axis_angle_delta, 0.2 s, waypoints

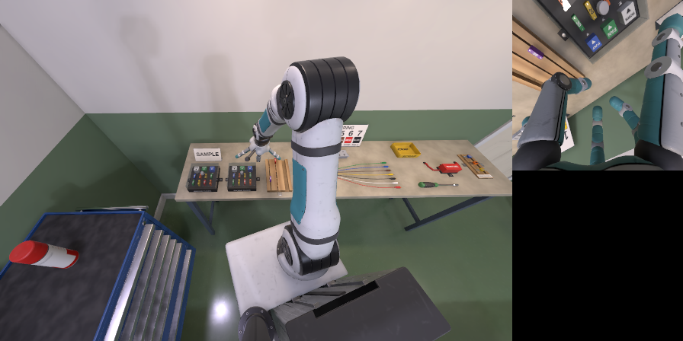R 591 -49 1036, 39 -5 -92, 87 -32 38, 42, tips 0 -29 147, 110 -36 132, 17 24 147, -17 24 147, -113 -37 129. Base. Camera 11 163 1723, 55 -19 -81, -33 -94 0

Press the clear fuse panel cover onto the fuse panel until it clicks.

position: 0.0 -0.3 0.0; rotation: -0.44 -0.90 0.00 0.4; gripper: 4.3; thumb: 0.0 0.0 0.0; index: 0.3 -0.1 -0.3; middle: 0.0 0.0 0.0; ring: 0.0 0.0 0.0; little: 0.0 0.0 0.0
base: 0.0 0.0 0.0
